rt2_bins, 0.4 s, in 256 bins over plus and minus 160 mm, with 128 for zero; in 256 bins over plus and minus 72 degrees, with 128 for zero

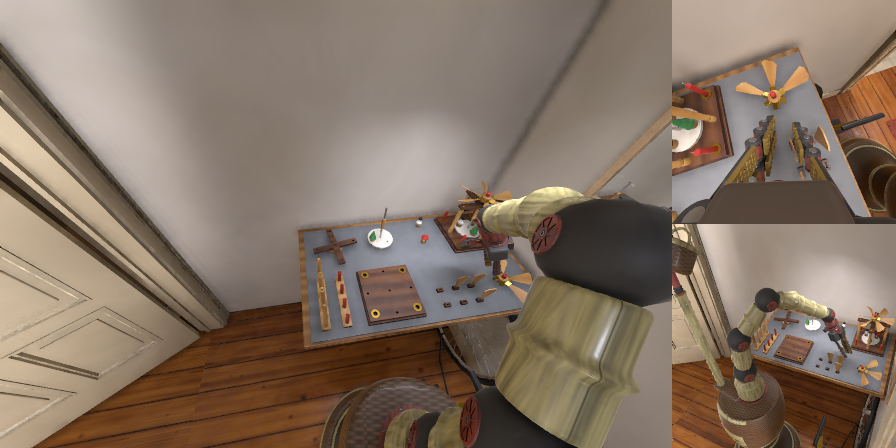R 509 -362 146, 3 -46 -89, -99 10 -9, 26. Base. Camera 57 191 826, 69 1 -72, 2 -100 0

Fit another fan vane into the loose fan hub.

0 115 194 141 95 134 144 204 128 128 128
